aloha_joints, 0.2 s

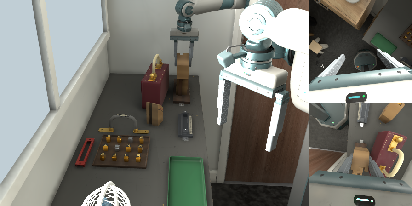R joints 78 136 -82 120 97 -85 -63, 106 -685 200, 0 0 -100, 73 -68 0, 56. L joints 113 18 -90 88 -68 98 -108, 588 30 377, 0 0 -100, 0 -100 0, 128. Torso joints 701. Base. Camera 1169 416 812, -55 -68 -48, -78 63 0
[1.967, 0.307, -1.567, 1.539, -1.194, 1.704, -1.883, 1.00, 1.358, 2.374, -1.430, 2.090, 1.699, -1.489, -1.102, 0.43, 0.701, 0.000, 0.000, 0.000]

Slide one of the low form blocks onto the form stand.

[1.967, 0.307, -1.567, 1.539, -1.194, 1.704, -1.883, 1.00, 1.361, 2.374, -1.444, 2.094, 1.691, -1.479, -1.099, 0.35, 0.701, 0.000, 0.000, 0.000]
